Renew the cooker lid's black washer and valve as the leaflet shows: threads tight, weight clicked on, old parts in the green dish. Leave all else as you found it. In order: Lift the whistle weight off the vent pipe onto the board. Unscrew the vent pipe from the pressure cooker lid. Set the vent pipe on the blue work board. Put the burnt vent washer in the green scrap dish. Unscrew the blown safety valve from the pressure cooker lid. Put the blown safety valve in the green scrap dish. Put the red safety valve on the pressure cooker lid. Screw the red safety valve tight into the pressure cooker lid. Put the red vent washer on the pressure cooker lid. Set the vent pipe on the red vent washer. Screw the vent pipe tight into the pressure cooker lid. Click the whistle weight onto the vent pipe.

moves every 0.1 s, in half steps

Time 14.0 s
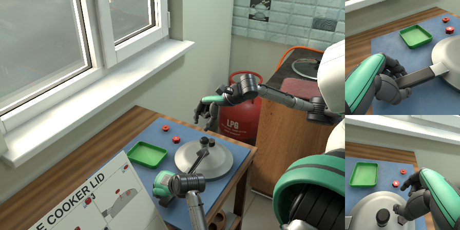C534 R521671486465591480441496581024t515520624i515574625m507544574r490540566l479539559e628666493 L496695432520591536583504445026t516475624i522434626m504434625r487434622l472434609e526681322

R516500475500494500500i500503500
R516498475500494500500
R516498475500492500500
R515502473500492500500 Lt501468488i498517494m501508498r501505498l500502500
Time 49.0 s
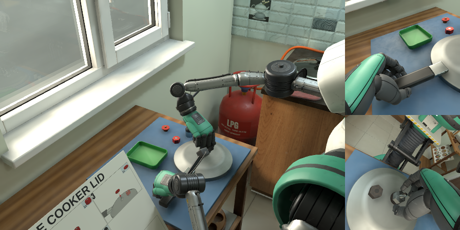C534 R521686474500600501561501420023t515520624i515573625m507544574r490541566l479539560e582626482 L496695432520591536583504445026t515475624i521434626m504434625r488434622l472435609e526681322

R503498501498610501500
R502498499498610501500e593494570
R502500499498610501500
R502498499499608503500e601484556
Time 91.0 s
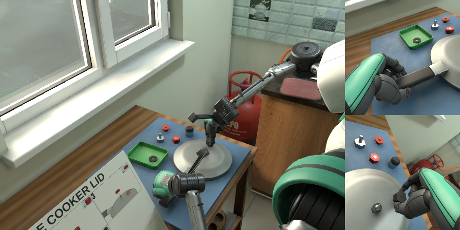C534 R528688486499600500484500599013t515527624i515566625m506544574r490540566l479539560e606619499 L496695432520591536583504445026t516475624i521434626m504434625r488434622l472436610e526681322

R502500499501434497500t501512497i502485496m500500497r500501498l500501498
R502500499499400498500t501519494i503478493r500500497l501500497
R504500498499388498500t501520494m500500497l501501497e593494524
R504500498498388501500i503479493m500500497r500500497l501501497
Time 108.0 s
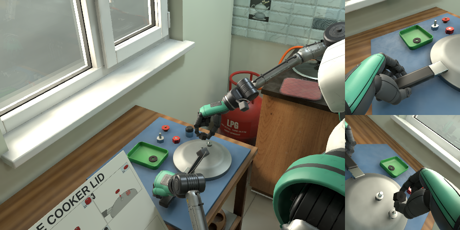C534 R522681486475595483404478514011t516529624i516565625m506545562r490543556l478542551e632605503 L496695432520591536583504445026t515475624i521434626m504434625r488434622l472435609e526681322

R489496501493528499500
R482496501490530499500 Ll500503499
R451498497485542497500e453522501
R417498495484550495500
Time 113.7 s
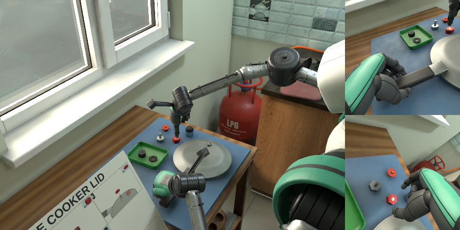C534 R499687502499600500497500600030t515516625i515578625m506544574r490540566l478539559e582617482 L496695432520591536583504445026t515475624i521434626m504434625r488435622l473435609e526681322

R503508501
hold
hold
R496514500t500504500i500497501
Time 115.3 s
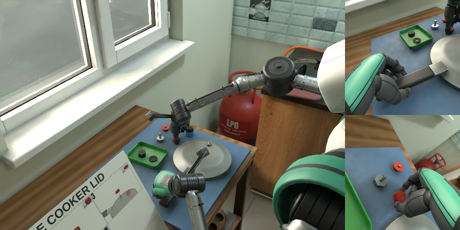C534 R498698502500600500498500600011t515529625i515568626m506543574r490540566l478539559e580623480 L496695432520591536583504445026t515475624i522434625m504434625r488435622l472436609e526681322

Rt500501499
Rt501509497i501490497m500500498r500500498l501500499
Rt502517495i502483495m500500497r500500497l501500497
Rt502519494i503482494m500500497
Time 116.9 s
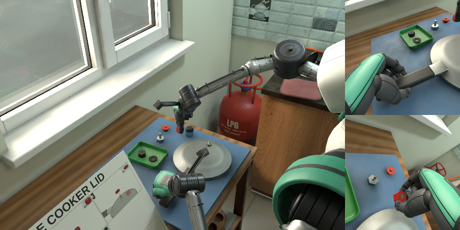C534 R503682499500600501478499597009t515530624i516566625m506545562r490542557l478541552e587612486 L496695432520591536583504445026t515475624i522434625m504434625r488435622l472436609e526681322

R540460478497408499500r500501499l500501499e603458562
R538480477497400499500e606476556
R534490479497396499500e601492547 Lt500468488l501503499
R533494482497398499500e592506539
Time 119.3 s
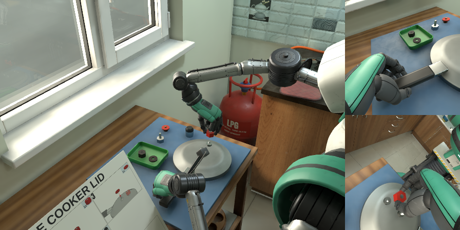C534 R528677485499600500597501474010t515530624i516566625m506545562r490542556l478542551e584617484 L496695432520591536583504445026t515475624i522434625m504434625r488435622l473436609e526681322

R500500500501448497500
hold
hold
hold
R501508502500500500500
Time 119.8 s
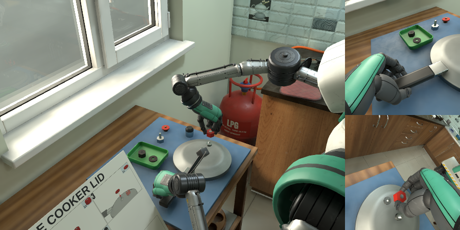C534 R528677485500600500600500490010t515530624i516566625m506545562r490542556l478542551e583616482 L496695432520591536583504445026t515475624i522434625m504434625r488435622l473436609e526681322

R498516505
R498526508
R498530508e497508495
R498528505
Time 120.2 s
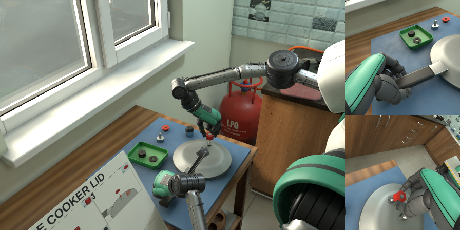C534 R528682486500600500600500490010t515530624i516566625m506545562r490542556l478542551e582618482 L496695432520591536583504445026t515475624i522434625m504434625r488435622l473436609e526681322

R499520503
R500512500
hold
hold
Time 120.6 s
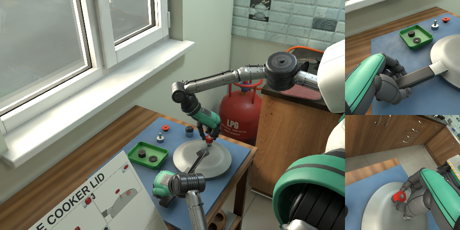C534 R528685486500600500600500490010t515530624i516566625m506545562r490542556l478542551e581620481 L496695432520591536583504445026t515475624i522434625m504434625r488435622l473436609e526681322

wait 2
R500502500
R500506500
R502508499
R502508499
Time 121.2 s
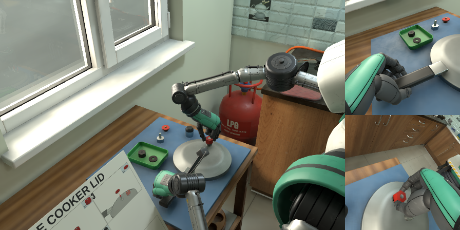C534 R528687486500600500600500490010t515530624i516566625m506545562r490542556l478542551e581620481 L496695432520591536583504445026t515475624i522434625m504434625r488435622l473436609e526681322

R500508500
R500508500
R500506500
R500498500
hold
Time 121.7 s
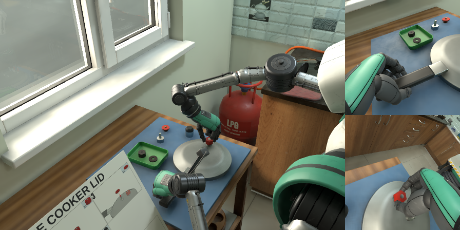C534 R528687487500600500600500490010t515530624i516566625m506545562r490542556l478542551e581621481 L496695432520591536583504445026t515475624i522434625m504434625r488435622l473436609e526681322

hold
hold
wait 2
R499500498501546502500
R499500498501592502500
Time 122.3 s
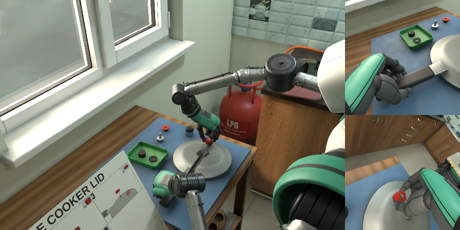C534 R528687486500600500599500488010t515530624i516566625m506545562r490542556l478542551e581622482 L496695432520591536583504445026t515475624i522434625m504434625r488435622l473436609e526681322

R500502500500612500500e525518525
R500502500498612501500
R500500500501614502500
R500500500501614502500e585496563
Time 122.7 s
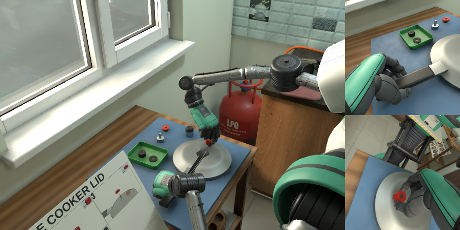C534 R528687487500600501552501415010t515530624i516566625m506545562r490542556l478542551e590625490 L496695432520591536583504445026t515475624i522434625m504434625r488435622l473436609e526681322

R500502500498614501500
R501502497498614501500e603484555
R501502497499614503500
R502502499501614502500e606474535
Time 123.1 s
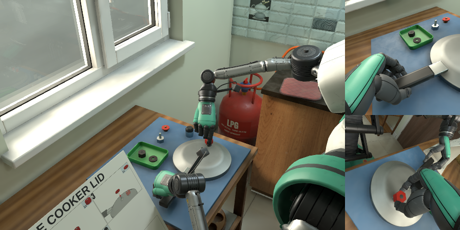C534 R528687487500600501473501404010t515530624i516565625m506545562r490542556l478542551e610622501 L496695432520591536583504445026t515475624i522434625m504434625r488435622l473436609e526681322

R500502500501614502500
R500502500501612502500e576450511
R500502500499596503500
R500502500498576501500
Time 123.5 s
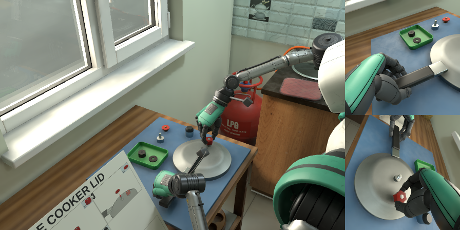C534 R528687487500600501414500450010t514530624i516565625m506545562r490542556l478542551e626613504 L496695432520591536583504445026t515475624i522434625m504434625r488435622l473436609e526681322

R501502502500566500500t504519494r500501500e499426482
R501502502502562499500
R502502504502558499500e470418466
R503504501500554500500e479452478
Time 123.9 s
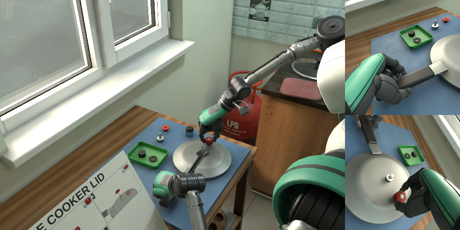C534 R528687486500600500400500492010t515530624i516565625m506545562r490543556l478542551e623597499 L496695432520591536583504445026t515475624i522434625m504434625r488435622l473436609e526681322

R503504501500552500500e493490495
R503504501501556497500e501524511 Lm500507498r501504499l499502499
R500504500502576499500e499562523
R499502503502600499500e479568520
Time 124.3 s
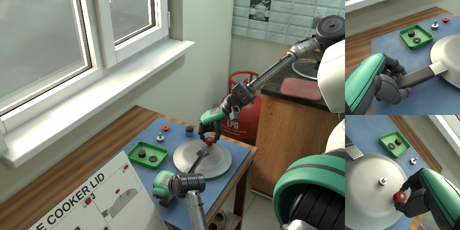C534 R528687486500600500406500534010t515530624i516565625m506545562r490543556l478542551e623600501 L496695432520591536583504445026t515475624i522434625m504434625r488435622l472436609e526681322

R499500503501614502500
R499500503502616499500e414516481
R498502501502616499500
R499502503502618499500e402512463
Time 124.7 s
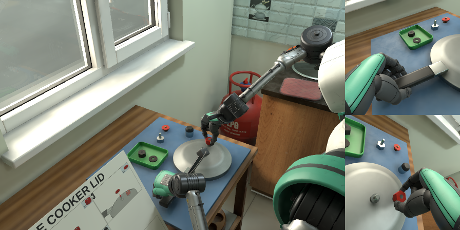C534 R528688486499600499460500591010t516530624i516565625m506545562r490543556l478542551e609606498 L496695432520591536583504445026t515475624i522434625m504434625r488435622l472436609e526681322

R499500503501618497500 Lt501468488l501502500
R499500503501616497500e413518454
R500502500501616497500
R500500500501608497500t501515496i501486496e438532461
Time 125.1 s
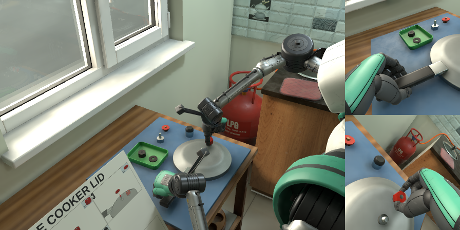C534 R528688487498600500540500592010t516529624i516565625m506545562r490543556l478542551e592610490 L496695432520591536583504445026t516475624i522434625m504434625r488435622l472436609e526681322

R502500499498570496500t501505499i501495499
R501500497498528496500t501500500i500501500
R501500497499506498500t501499500i501501500
R502500499t501498500i500502500
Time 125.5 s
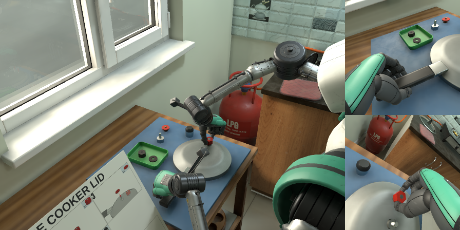C534 R528688487500600500566500575013t515528625i516567625m506545562r490543556l478542551e588613487 L496695432520591536583504445026t516475624i522434625m504434625r488435622l472436609e526681322

Rt500498500i500502500
Rt500493500i500506500m500500502r500499501l500499501
Rm500499506r500500503
Rm500498507r500499504l501498505
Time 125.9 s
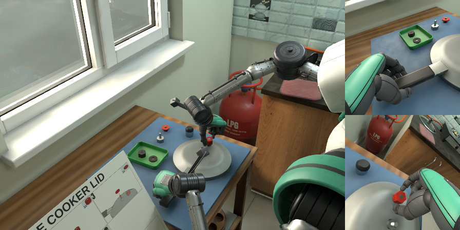C534 R528688487500600500566500575021t515521625i516572625m506544566r490543558l478541552e588613487 L496695432520591536583504445026t516475624i522434625m504434625r488435622l472436609e526681322

Rm500499507r500497505l501499503
Ri499500500m500500506r500498506l501499506
hold
Rr500501503l500499504
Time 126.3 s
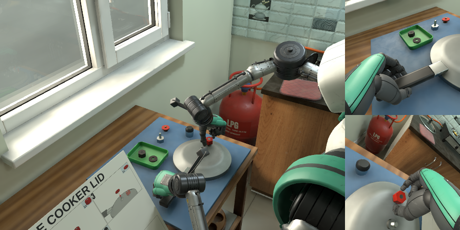C534 R528688487500600500566500575022t515520625i515573625m506543573r490540564l479540558e588613487 L496695432520591536583504445026t516475624i522434625m504434625r488435622l472436609e526681322

Rm500500501r500500502
Rm500500501
R500500500500492500500
R500500500500456500500
R500500500500414500500e541468525
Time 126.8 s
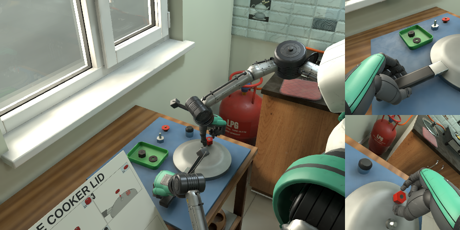C534 R528688487500600500556500583022t515520625i515573625m506543574r490540566l478539559e589612488 L496695432520591536583504445026t516475624i522434625m504434625r488435622l472436609e526681322

R502500499500392500500
R502498499499388498500e570466537
R501498497497388499500
R501498497498388501500e588480536
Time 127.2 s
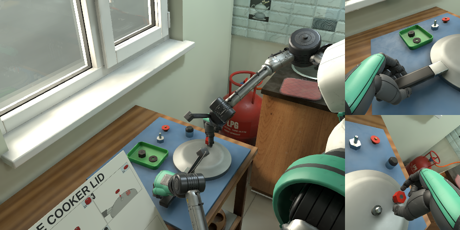C534 R528688487501600500481500598022t515520625i515573625m506543574r490540566l478539559e603606495 L496695432520591536583504445026t516475624i522434625m504434625r488435622l472436609e526681322

R502500499498388501500
R502500499498388501500 Lt499468488m500508497l502502500
R500500500498392501500e592522530
R500500500498396501500
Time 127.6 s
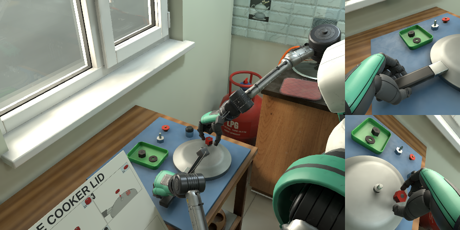C534 R528688486501600500416501554022t515520625i515573625m506543574r490540566l478539559e621606502 L496695432520591536583504445026t516475624i522434625m504434625r488435622l473436609e526681322

R500498500498410501500
R498498501496424502500
R499498503496432502500
R497498504498434501500e514534508 Ll500501499
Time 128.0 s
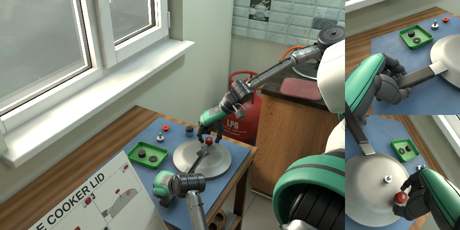C534 R528688486501600500400501498022t515520625i515573625m506543574r490540566l478539559e628608504 L496695432520591536583504445026t516475624i522434625m504434625r488435622l474436609e526681322

R496498502498434501500
R498500501498432501500
R498500501498424501500
R500500500498412501500
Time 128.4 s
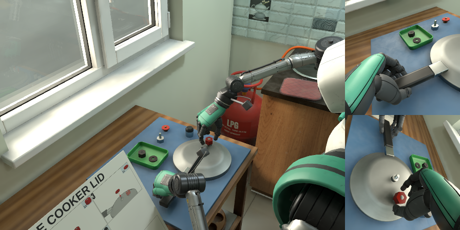C534 R528688487500600501413501451022t515520625i515573625m506543574r490540566l478539559e627618505 L496695432520591536583504445026t516475624i522434625m504434625r488435622l473435609e526681322

R500500500498402501500
R498500501500394500500 Ll499500500
R497500499500388500500e401520472
R497498499499386498500
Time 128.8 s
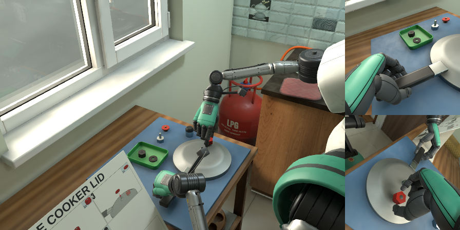C534 R528688486499600500469500405022t515520625i515573625m506543574r490540566l478539559e613626502 L496695432520591536583504445026t516475624i522434625m504434625r488435622l472435609e526681322

R498498501502386499500
R500502500502386499500e393504442
R500500500502386499500 Li498517495l501501500
R498498501504386498500
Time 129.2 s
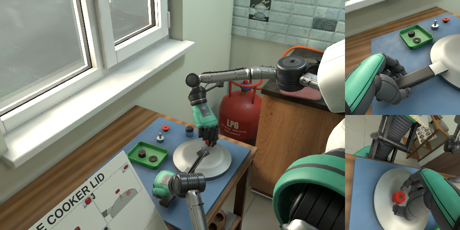C534 R528688486498600499548500412022t515520625i515573625m506543574r490540566l478539559e592628491 L496695432520591536583504445026t516475624i521434625m504434625r488435622l472435609e526681322

R499498503504388498500t499503500i500497500e433488443
R499498503504388498500t499509500i500491500
R499498503505394497500t500503500i501498500
R500498500505430497500t501509498i501492498m500500499r500500499l501500499
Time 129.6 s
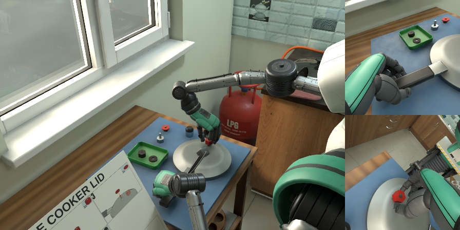C534 R528688486500600498596500472014t515526625i515568626m507543574r490540566l478539559e582626482 L496695432520591536583504445026t515475624i520434626m504434625r488435622l473435609e526681322

R499496503504480500500t500503500i500499500m500500501r500500501l501500500
R499498503503540501500t500504500i499501500e502500504
R499500503503586501500t500502499i500497499m499500500r499500500
R501500502502608499500t502509497i502488497m500500497r500500497l500501498
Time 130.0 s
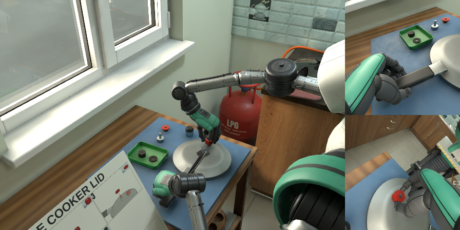C534 R527688486499600500590500456012t514528624i515568625m506543574r490540566l479539559e583626483 L496695432520591536583504445026t515475624i520434626m504434625r488435622l473435609e526681322

R501500502502614499500t503516495i503481494l500500497e552510545
R501500502502614499500t503517495m500500497r500500497 Ll499501500
R501498502500614500500t503518495i502482495m500500497r500500497l501500498e586498562
R503498501501614502500i502483495m500500497r500500497l501501498
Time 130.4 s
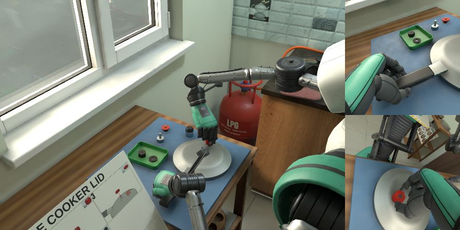C534 R527688486500600500530500405010t514529624i516565625m506543571r490540563l479539556e595627494 L496695432520591536583504445026t515475624i520434626m504434625r488435622l472435609e526681322

R503498501501614502500m500500497r500500497l501501498e610492556
R502500499499614503500t503519494m500500497r500500497l500500498
R502500499499614503500e608480534
R504500498500612500500m500500497r500501497l500500498
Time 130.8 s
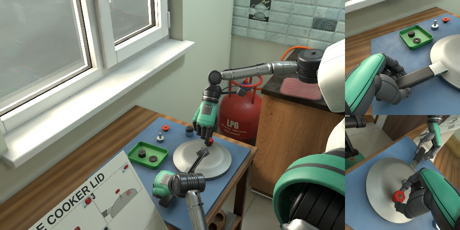C534 R527688487500600501451501413010t514529624i516565625m506543567r490540559l479540554e617625503 L496695432519591536583504445026t515475624i520434626m504434625r488434622l472435609e526681322

R503500496500606500500e578462514
R501500497501592502500e553450505
R501500497501580502500t504519494m500501498r500501499l500501499
R501500497501572502500e512440493
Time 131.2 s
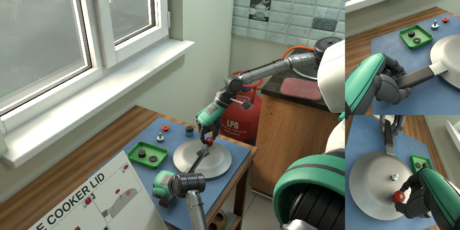C534 R528688487501600500407501462010t514529624i516565625m506544564r490541557l479540552e628616505 L496695432519591536583504445026t515475624i520434626m504434625r488434622l472435609e526681322

R503500496501568502500e505454493
R502500495501566502500m500501499r499501499l500501499e505486497
R500500496500566500500e502520504
R498500496500572500500e494540506
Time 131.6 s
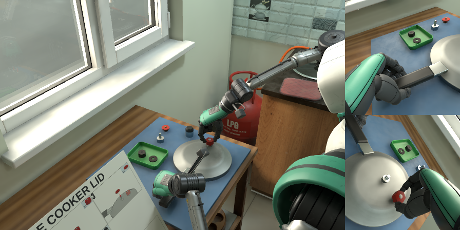C534 R528688487501600500400501509011t514529624i516565625m506545563r490542556l478542551e629612505 L496695432519591536583504445026t514475624i520434626m504434625r488434622l472435609e526681322

R498500496501588502500
R496498497502604504500
R495498496503612501500
R494498497503614501500e401504477
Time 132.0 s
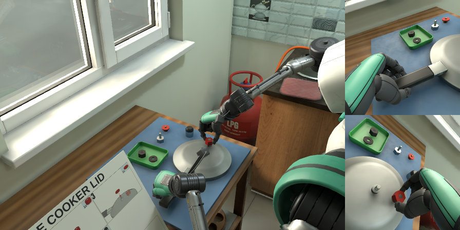C534 R528688487500600499430501571011t514529624i516565625m506545563r490542556l478542551e621617504 L496695432519591536583504445026t514475624i520434626m504434625r488434622l472435609e526681322

R496498497503614501500
R496498497502612499500e399502462
R496500497502612499500
R496498497502614499500e411514453 Lt502469489r499504498l500502500
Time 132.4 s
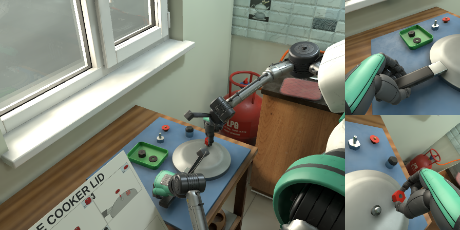C534 R528688487500600499493501600011t514529624i516565625m506545563r490542556l478542551e601619497 L496695432519591536583504445026t514475624i520434626m504434625r488434622l472435609e526681322

R499500498502614499500e420498450
R497500499502604499500t503513496i501488496r500501500e431478449
R498498501502564499500t500504499i500496499r500501500
R498498501502524499500t499499500i500501500r500499500
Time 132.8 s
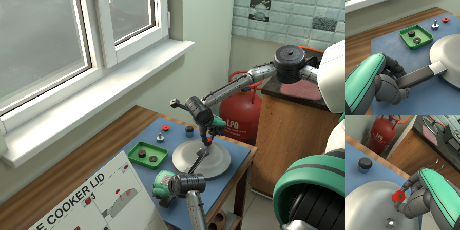C534 R528688486500600500565501576011t515529624i515566625m506545563r490543556l478542551e589617488 L496695432520591536583504445026t515475624i520434626m504434625r487435621l471436609e526681322

Rt500498500i501501500r500499500
Rt500498500i501502500 Lt501468488i501517494r501503499l501502500
Rt500498500i500502500
Rt500495500i500505500m500499502r500500502l500499501
